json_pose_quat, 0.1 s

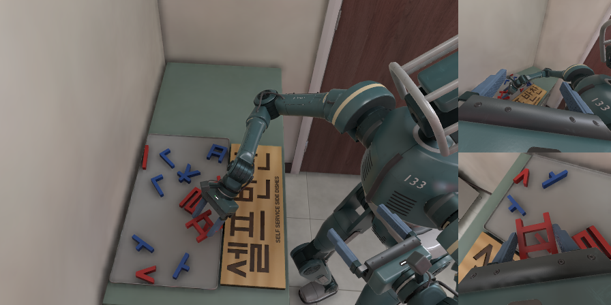R 534 -226 879, 63 14 -76, 21 -98 0, 71. L 346 124 1291, 5 -100 -7, -100 -5 0, 110. Base. Camera 744 367 1946, -29 -58 -76, -91 42 2
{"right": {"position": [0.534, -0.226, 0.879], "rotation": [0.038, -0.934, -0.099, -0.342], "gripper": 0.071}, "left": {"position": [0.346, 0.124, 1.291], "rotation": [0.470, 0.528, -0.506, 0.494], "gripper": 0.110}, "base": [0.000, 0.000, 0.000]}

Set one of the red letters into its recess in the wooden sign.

{"right": {"position": [0.511, -0.221, 0.879], "rotation": [0.069, -0.924, -0.176, -0.333], "gripper": 0.061}, "left": {"position": [0.347, 0.124, 1.290]}}
